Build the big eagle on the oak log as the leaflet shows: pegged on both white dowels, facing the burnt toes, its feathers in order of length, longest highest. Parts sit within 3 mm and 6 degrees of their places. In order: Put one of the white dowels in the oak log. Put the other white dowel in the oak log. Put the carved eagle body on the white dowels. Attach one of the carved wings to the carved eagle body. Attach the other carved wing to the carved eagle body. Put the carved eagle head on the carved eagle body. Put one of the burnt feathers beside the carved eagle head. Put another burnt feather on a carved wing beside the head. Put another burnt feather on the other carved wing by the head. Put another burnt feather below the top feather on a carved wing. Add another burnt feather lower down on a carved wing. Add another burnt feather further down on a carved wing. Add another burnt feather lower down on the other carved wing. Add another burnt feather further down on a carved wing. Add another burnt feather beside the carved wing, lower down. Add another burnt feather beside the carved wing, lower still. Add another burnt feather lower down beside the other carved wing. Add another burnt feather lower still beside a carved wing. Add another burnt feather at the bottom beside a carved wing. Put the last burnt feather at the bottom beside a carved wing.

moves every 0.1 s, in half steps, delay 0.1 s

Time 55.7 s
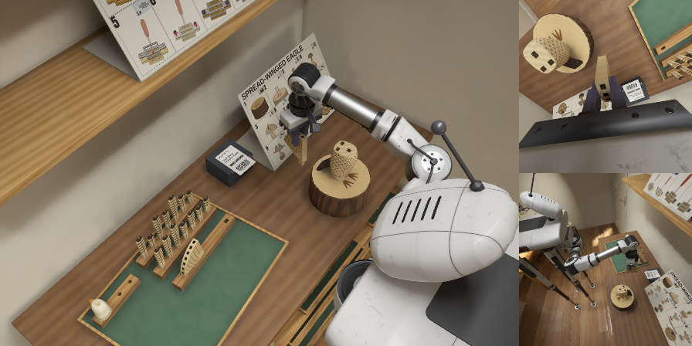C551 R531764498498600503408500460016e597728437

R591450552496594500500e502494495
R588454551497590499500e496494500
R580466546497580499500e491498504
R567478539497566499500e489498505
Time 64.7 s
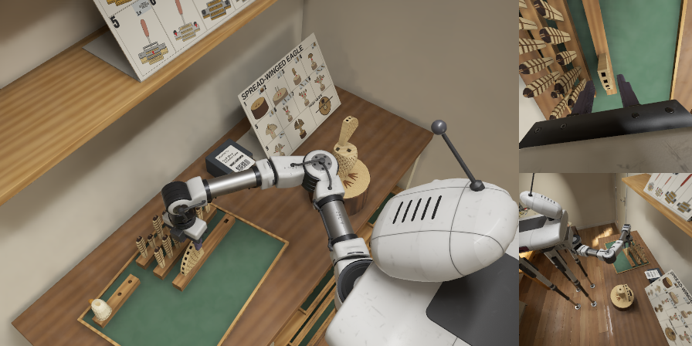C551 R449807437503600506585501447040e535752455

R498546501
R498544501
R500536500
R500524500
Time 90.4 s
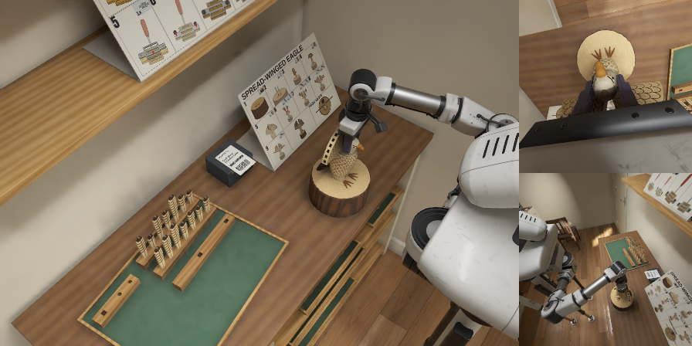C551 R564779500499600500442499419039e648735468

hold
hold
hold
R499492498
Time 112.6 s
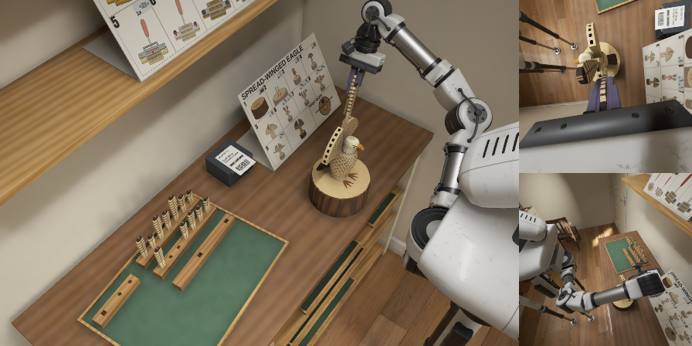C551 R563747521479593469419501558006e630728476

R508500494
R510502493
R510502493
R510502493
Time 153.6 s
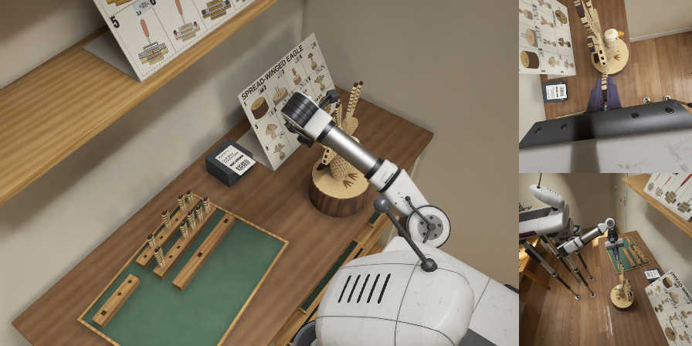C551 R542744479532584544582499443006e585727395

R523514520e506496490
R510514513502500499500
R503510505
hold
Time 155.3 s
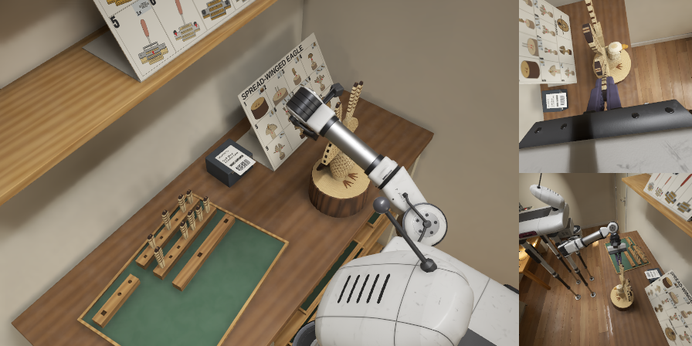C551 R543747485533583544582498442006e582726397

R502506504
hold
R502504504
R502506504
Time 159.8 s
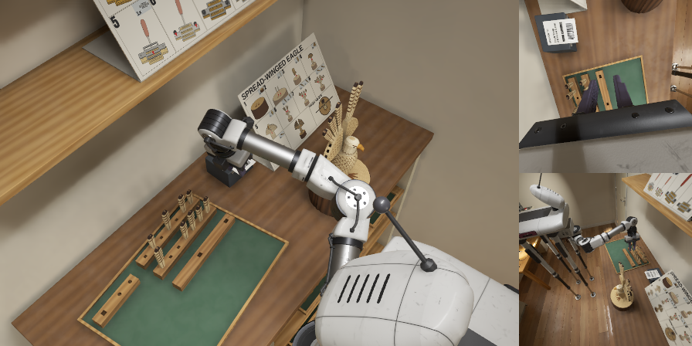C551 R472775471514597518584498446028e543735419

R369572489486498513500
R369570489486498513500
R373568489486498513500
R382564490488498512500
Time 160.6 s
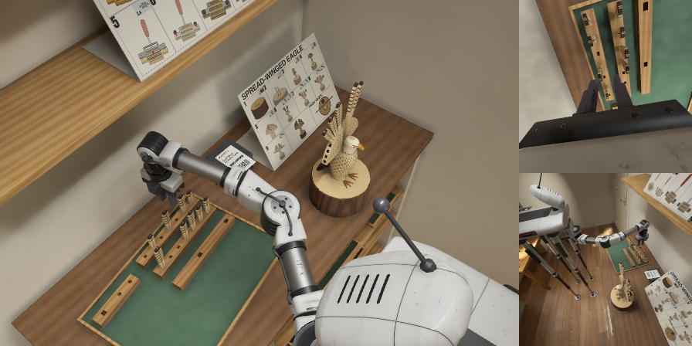C551 R429800467500600501585500448028e507752422

R489528501499500503500
R496518502
R501508502
hold
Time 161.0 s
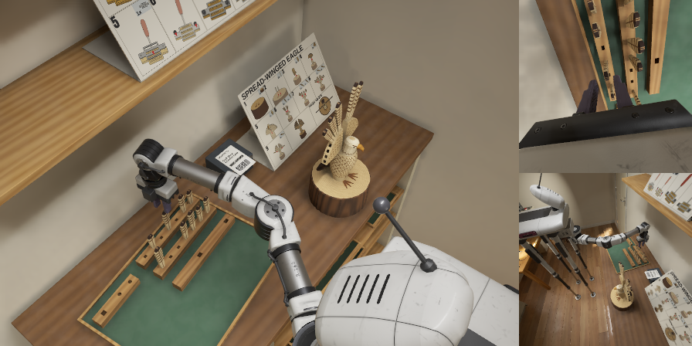C551 R427805467499600501585501448028e506754422

hold
R502520499499500498500
R504540498501500497500
R502556499
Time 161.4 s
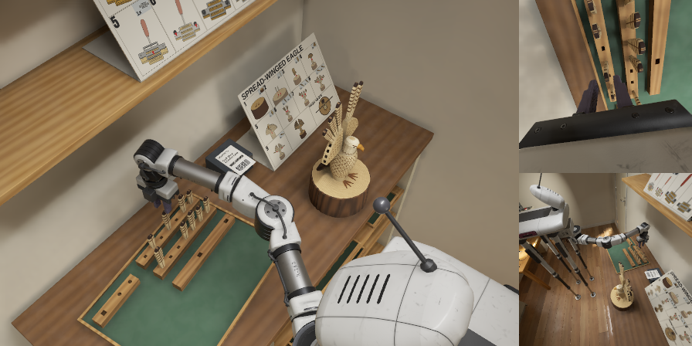C551 R427809467500600501585500448028e506756422

R501554502
R501544502
R500528500500502500500
R500512500
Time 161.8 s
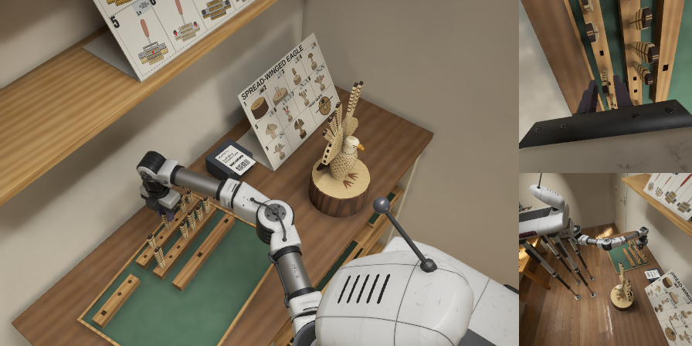C551 R427818467500600501585500447028e507760423

hold
hold
hold
R500500500500500500472
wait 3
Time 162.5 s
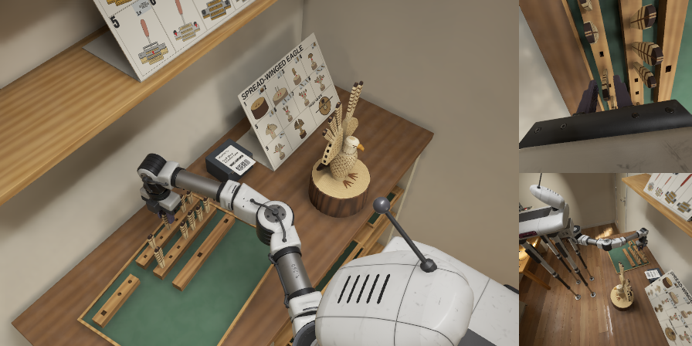C551 R427819467500600501585500447024e507760423

hold
hold
hold
hold
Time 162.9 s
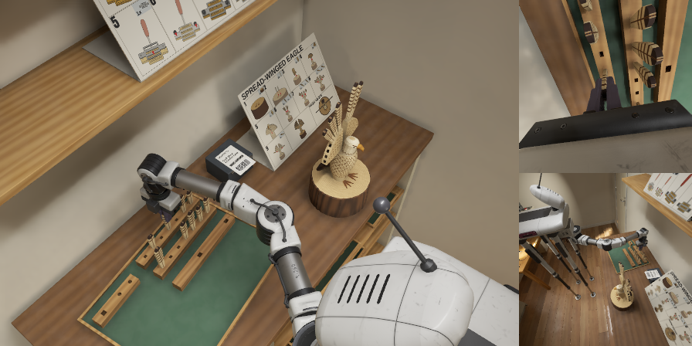C551 R427819467500600501585500447006e507760423

R500494500
R500484500
R502466499
R502448499
R513428505504500498500
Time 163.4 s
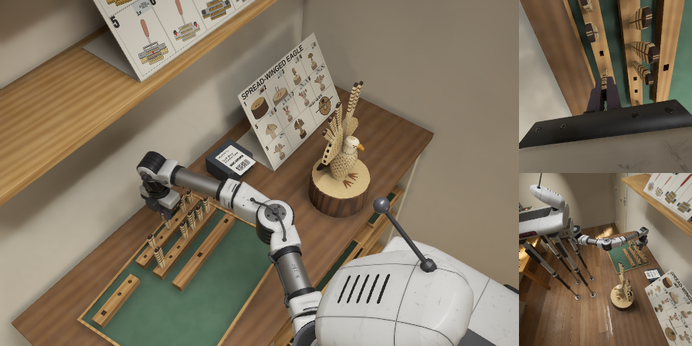C551 R427812467500600501585501447006e507757423

R533410513509500496500
R558396523517500494500
R582392528523500491500
R602398529523502489500
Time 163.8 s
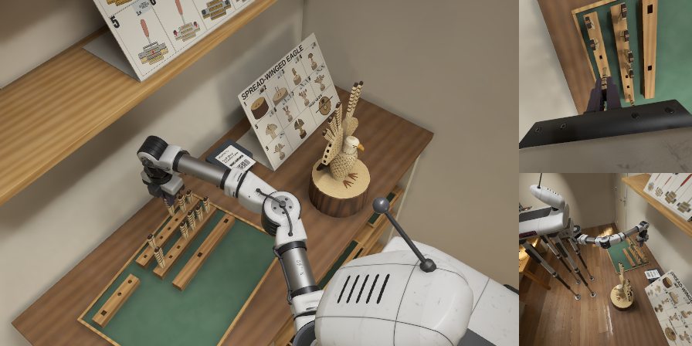C551 R436795470503599510585503447006e516745423

R618410524522504485500
R628424517521504483500e600450486
R635432509521502483500
R639440504521502483500
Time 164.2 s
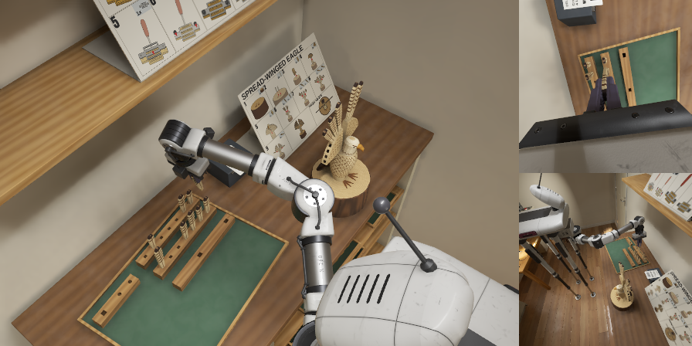C551 R460777475513596526584503446006e536734420

R643444498518502482500
R643448494518504482500
R643450494516504483500e604474453
R643452494516504483500e601498456
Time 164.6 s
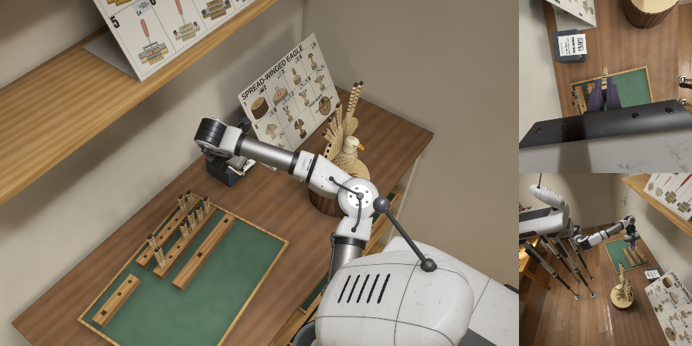C551 R490765474524589539584501445006e559725411

R645452497518504482500e598514455
R642454501518502482500e594508446
R640456502519502484500e587504441
R626464504517502485500e576504442
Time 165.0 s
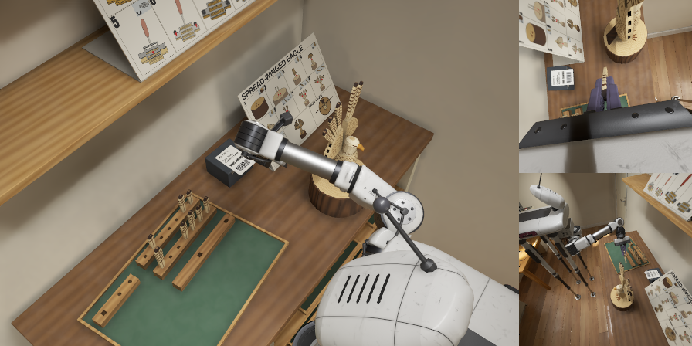C551 R523754474536578551583499444006e579727400

R605476507515502489500e560506449
R579492513509502491500
R555506518506502495500
R533516518
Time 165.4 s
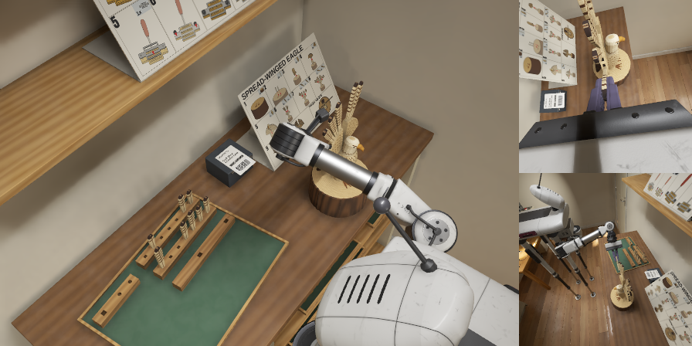C551 R541751476541572556582498443006e589728392

R518516516
R509510509
hold
hold
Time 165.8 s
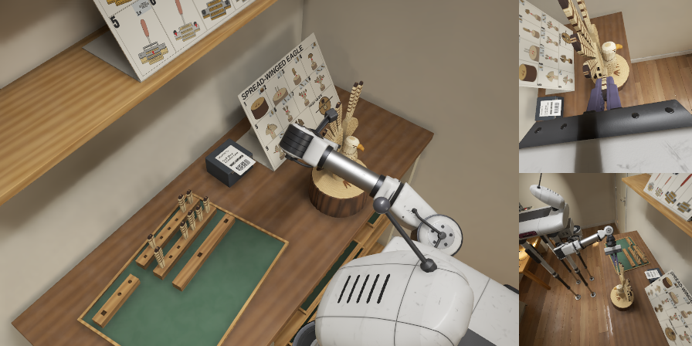C551 R544754478541571557582498443006e590730391

hold
R496502502
R494502505
R492500506
R490498507
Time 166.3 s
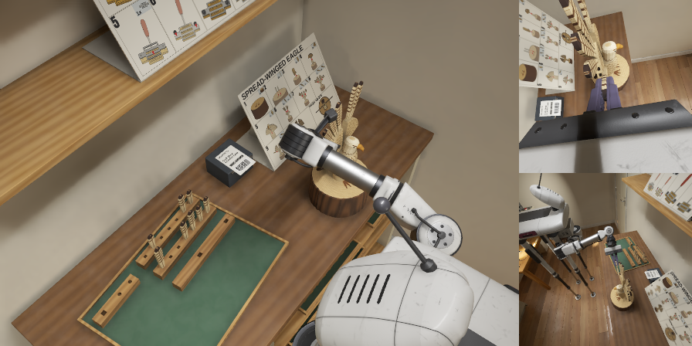C551 R543754479541571557582498443006e589730392

R490498507
R491500509
R491500509
R492500506
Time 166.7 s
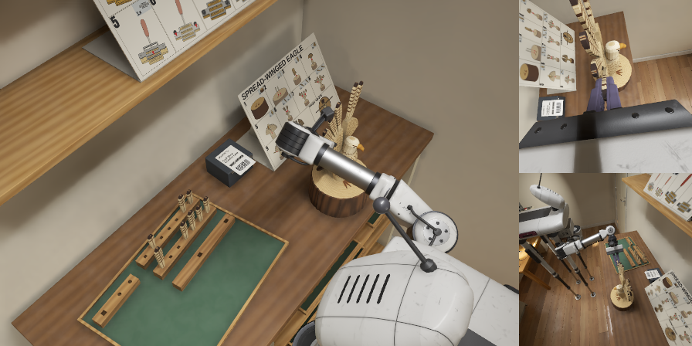C551 R541754481541571556582498443006e587729394

R495502504
R500502504
R502504504
R502504504
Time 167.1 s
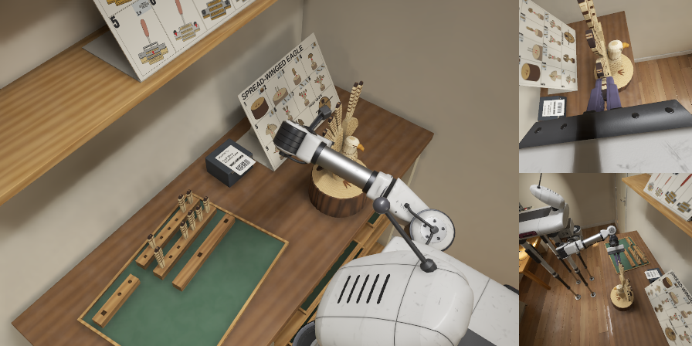C551 R540754482541571557582498443006e586729394

R502506504
R504504503
R504504503
R504506505
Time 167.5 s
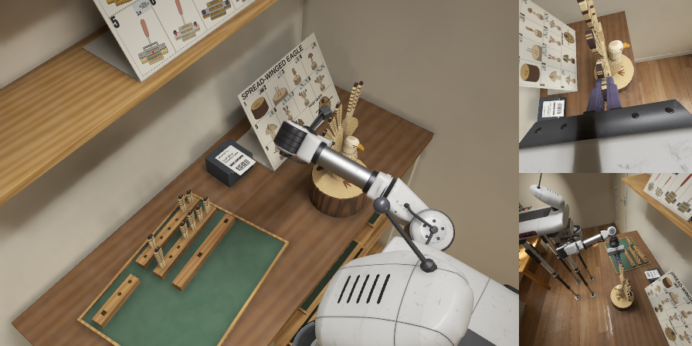C551 R541755482541571557582498443006e587730394

R503508505
R503506505
R503506505
R504506505
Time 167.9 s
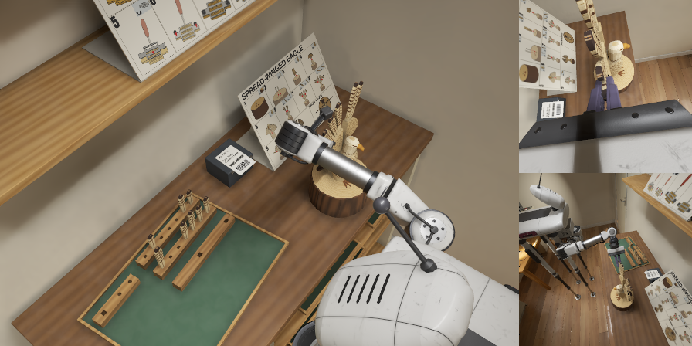C551 R541756483541571557582498443006e587731395

R504508505
R504508505
R503506505
R502504504
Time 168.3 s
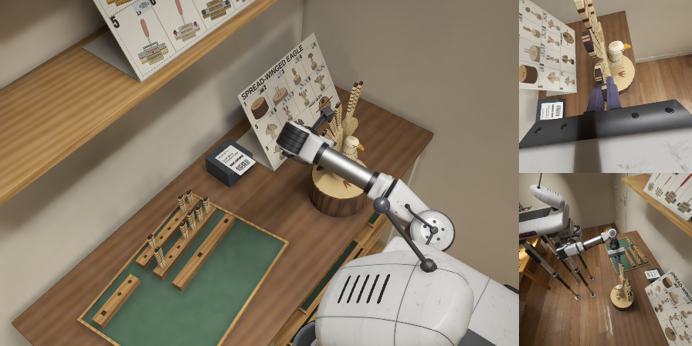C551 R542758484541571557582498443006e587731395

R500500500
hold
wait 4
R500500500500500500522
hold
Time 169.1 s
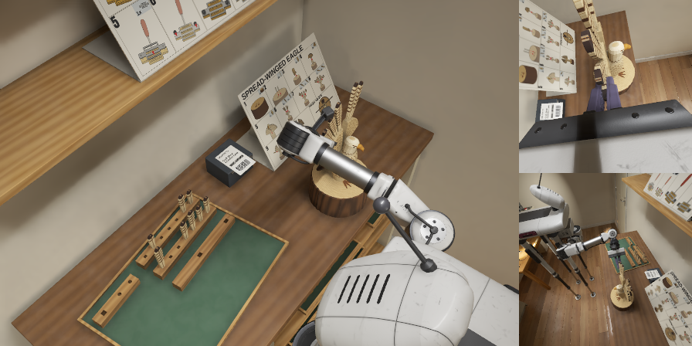C551 R542758484541571557582498443009e587731395

hold
hold
hold
R496496495
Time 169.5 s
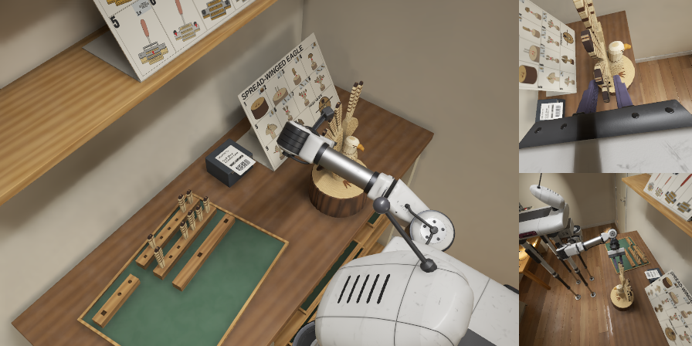C551 R542758484541571557582498443028e587731395

R493488490
R483478479501504502500
R474472468502506504500
R453480458505518515500
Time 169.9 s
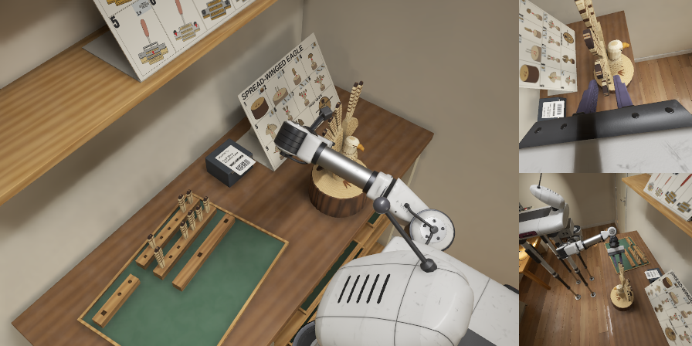C551 R538753479541572556580501440028e586729394

R437494448508536531500
R417514442513552545500
R404530444514562553500e460496532
R395540448514570553500e447488534
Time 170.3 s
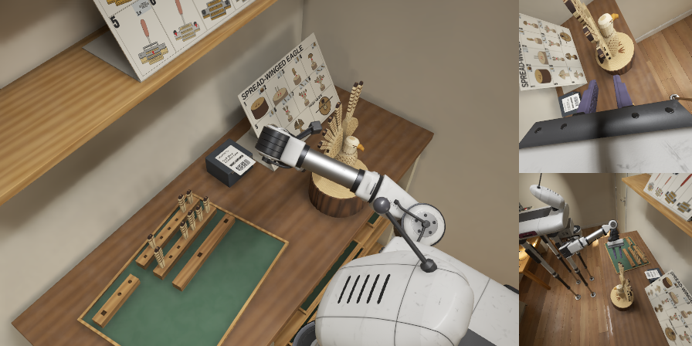C551 R523756469537579549553525419028e580729400

R389544453512574552500e438490538
R384546456512576552500e432500543
R381548459511578550500
R384550460509580547500
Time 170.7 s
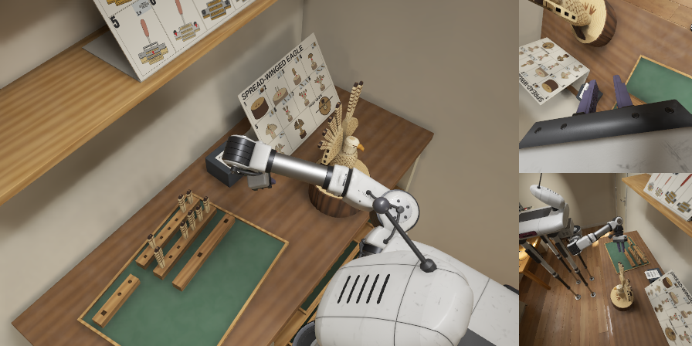C551 R499765459530588538492541409028e566728409

R384550460507582543500e425510538
R384550460506582541500e424496527
R385548459504584540500e426504526
R387550458502586537500
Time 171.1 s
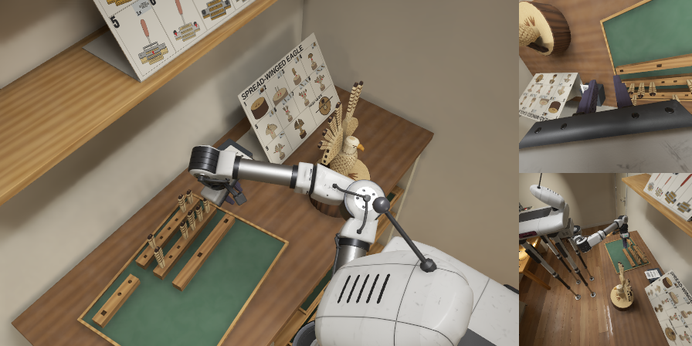C551 R475776451521594526432533434028e550730416

R386552461499586536500
R384554462498586532500
R384552462496588529500
R389550462494588525500
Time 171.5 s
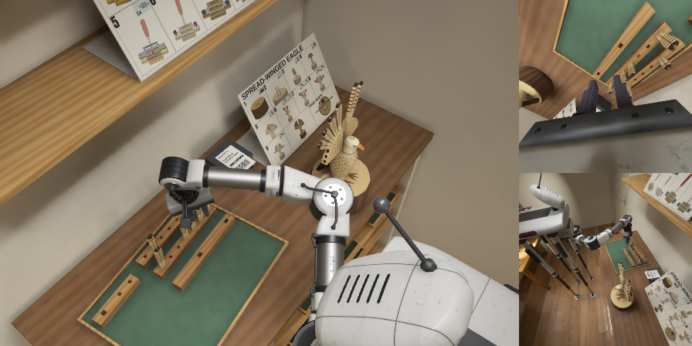C551 R451787443511598513402513488028e533735421

R392548463493584523500
R405544468492574520500
R423540473492560515500
R445536482494544510500
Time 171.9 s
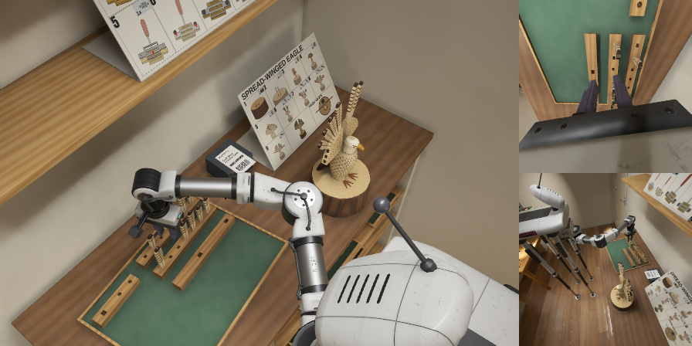C551 R431796436503600504408501540028e519741422

R464536489494530507500e473528504
R480530494497516504500e488526503
R492524497
R500512500
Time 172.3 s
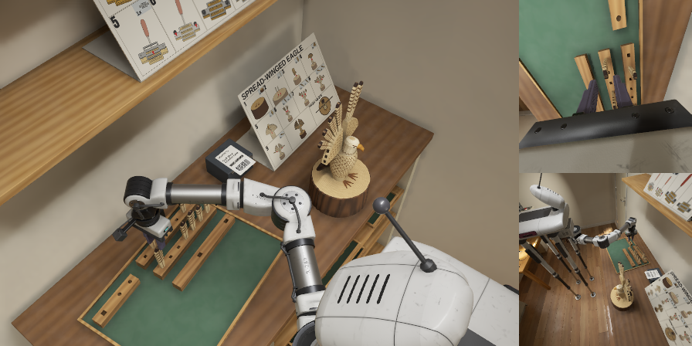C551 R426802434500600501415500553028e516746423

hold
R500500500
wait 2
R500514500
R497532499498502501500
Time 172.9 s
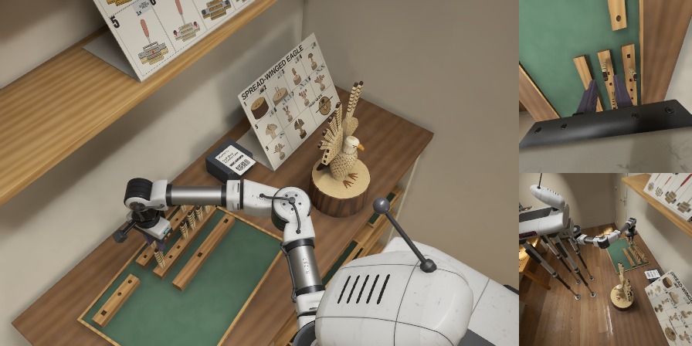C551 R426803434500600501415500552028e516747423

R496548497
R497554499
R497548499
R498536501
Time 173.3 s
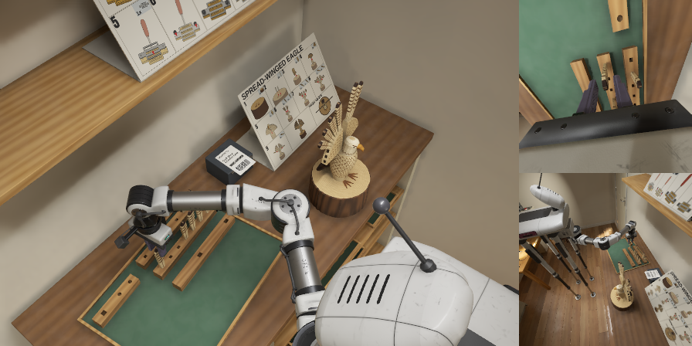C551 R425813433500600500415500553028e515752424

R500520500
hold
hold
R500500500501500502472
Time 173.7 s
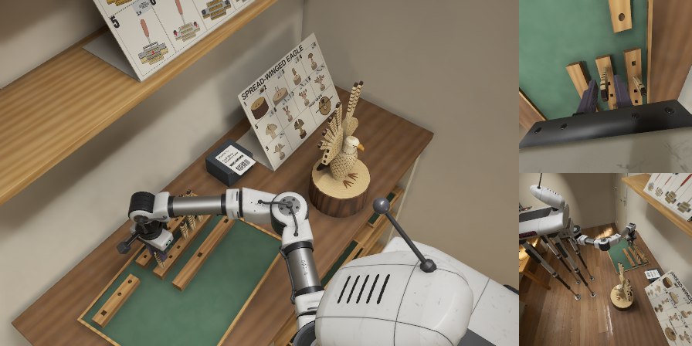C551 R425817433500600500415500553028e515753424

hold
R500500500500500500500
hold
hold
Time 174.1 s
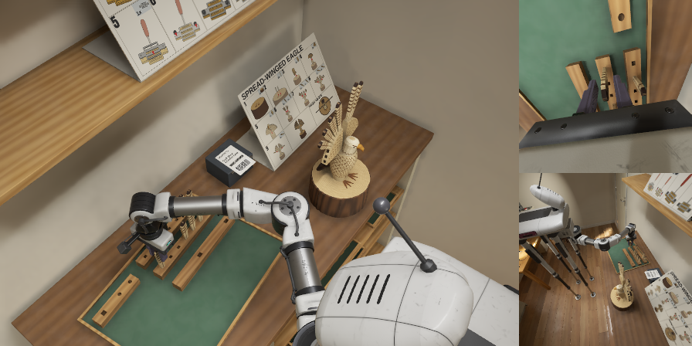C551 R425817433499600500415499553011e516753424

hold
hold
R500492500
R500480500
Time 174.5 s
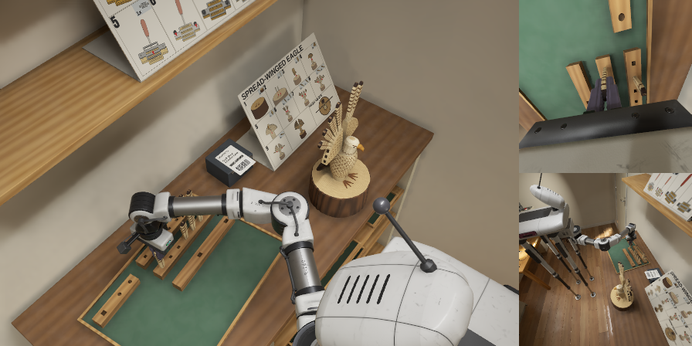C551 R425816433499600500415499553006e516753424

R502464499
R506452495
R524446480498500501500
R545446459496500502500
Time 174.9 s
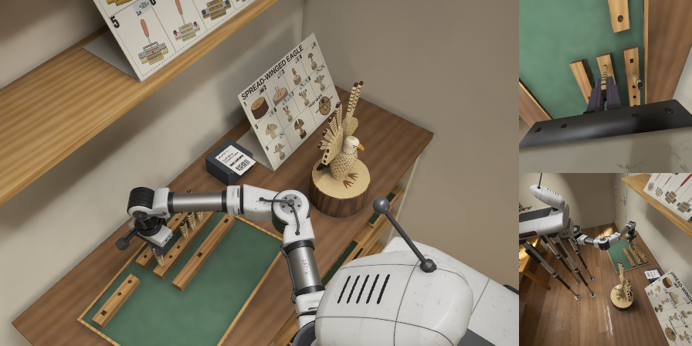C551 R426809433499600500415499553006e518748423

R570446438496500502500
R589444422495500503500
R600442412493500503500e604478490
R602442407491500504500
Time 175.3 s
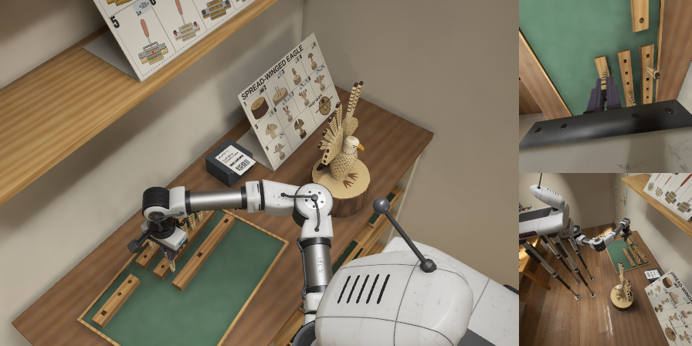C551 R441797419496600498415498553006e537742422

R604442406491500504500
R604442406490502502500
R604442406490502502500e596488465
R600444408492500502500e594496464
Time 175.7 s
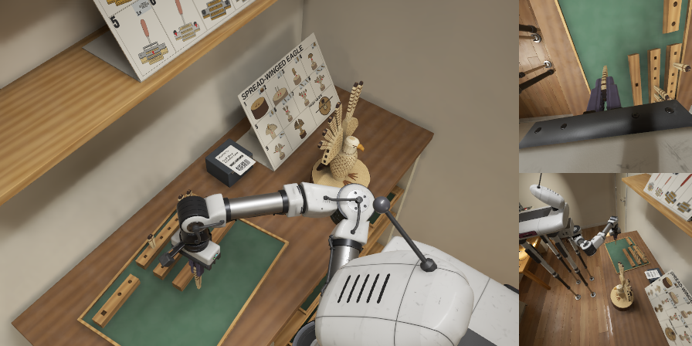C551 R465783397492599492416498554006e558738416

R589452418492500502500e580498464
R576460431492500502500e564502467
R559468447
R544476461
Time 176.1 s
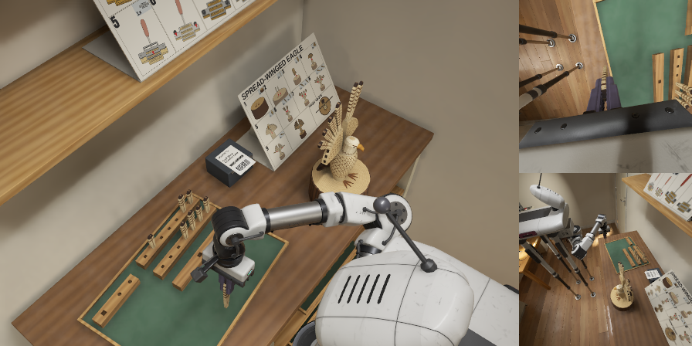C551 R480775384490599488416498555006e572738409

R529484473496500500500
R520488482
R511494490498500501500
hold
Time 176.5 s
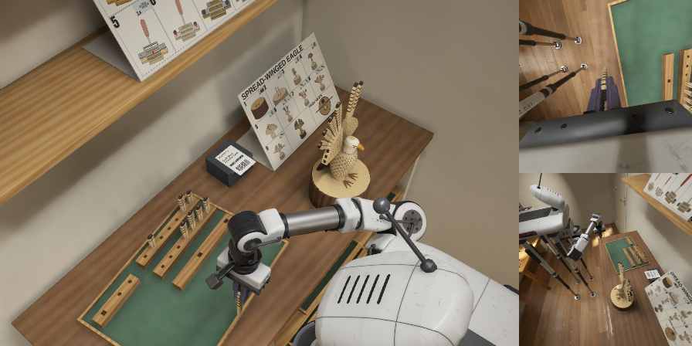C551 R486771379490599486416499555006e576738407

R499500498
hold
hold
B500499500
B500497500
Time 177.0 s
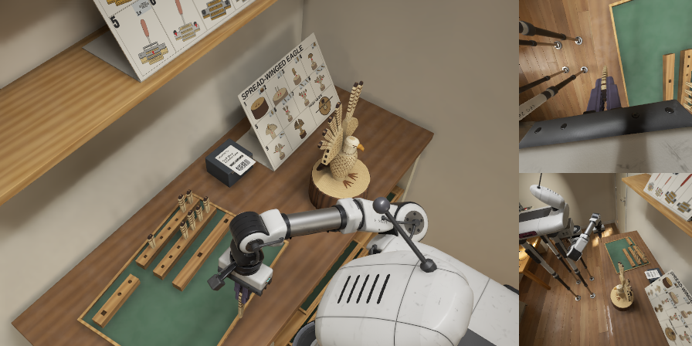C551 R486771378490599486416499555006e576738407

B499493500
B499489500
B498485500
B498482500
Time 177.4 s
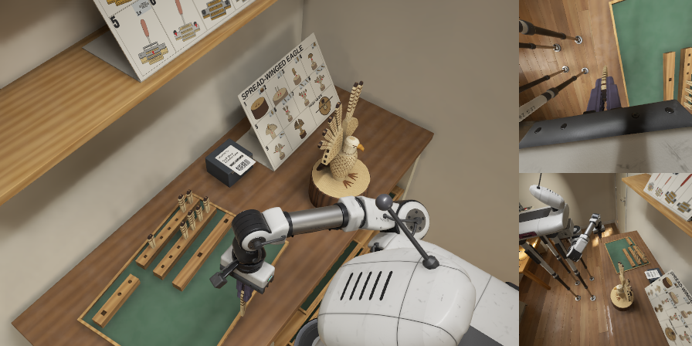C551 R488771381490599486416499555006e579738410

B498479500
B498475500
B497472501
B496469501
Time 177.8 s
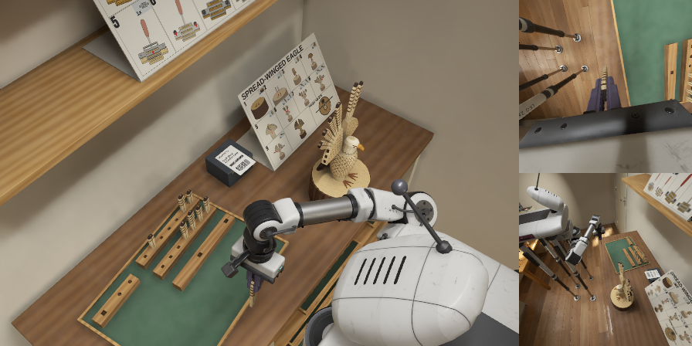C551 R494771387490599486416499555006e586738417

B496467500
B496464500
B496462500
B496460501
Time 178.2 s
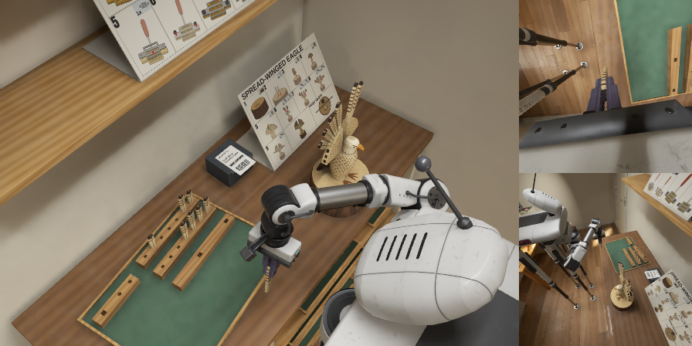C551 R504771397490599486416499554006e597738427

B496458500
B495457500
B495455500
B495454501
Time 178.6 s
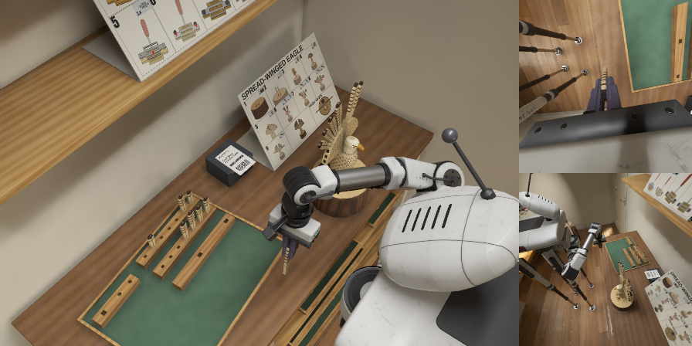C551 R517771410490599486416499554006e609738440

B495453501
B495453500
B495453500
B495454500
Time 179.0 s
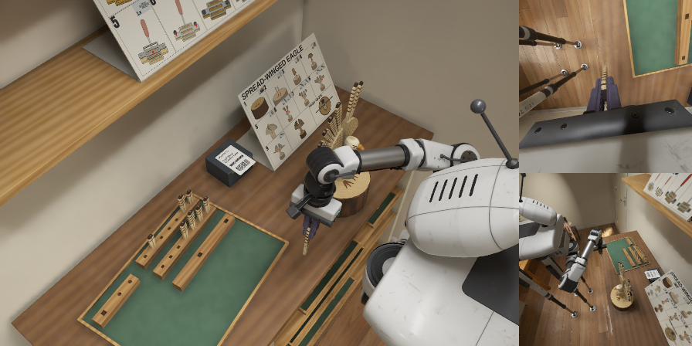C551 R531771424490599486416499554006e623738454

B495454501
B496455501
B496455501
B495457500
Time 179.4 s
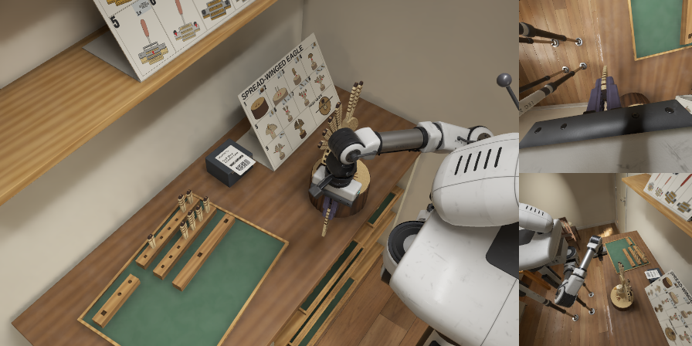C551 R544771437490599486416499554006e636738468

B495458500
B496460500
B496462500
B496465500
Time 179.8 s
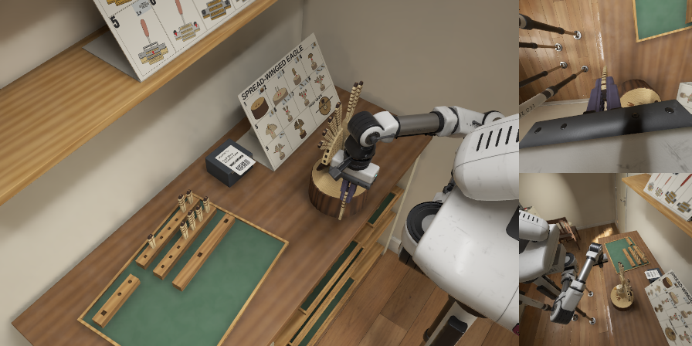C551 R556771450490599486416499554006e648738480

B496468501
B497470501
B497473500
B498476500
